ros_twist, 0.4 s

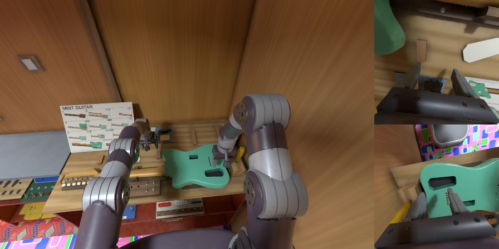R 430 -216 164, 2 0 -100, 0 100 0, 54. L 652 156 62, 15 -1 -99, 4 100 0, 76. Base. Camera 14 -9 843, 72 -7 -69, -10 -99 0

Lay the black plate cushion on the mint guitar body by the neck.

right_twist: {linear: {x: 0.013, y: -0.001, z: -0.006}, angular: {x: 0.00, y: 0.01, z: 0.00}}
right_gripper: {position: 0.054}
left_twist: {linear: {x: 0.014, y: -0.001, z: -0.009}, angular: {x: 0.00, y: 0.01, z: 0.00}}
left_gripper: {position: 0.076}
cmd_vel: {linear: {x: 0.206, y: 0.003}, angular: {z: 0.000}}
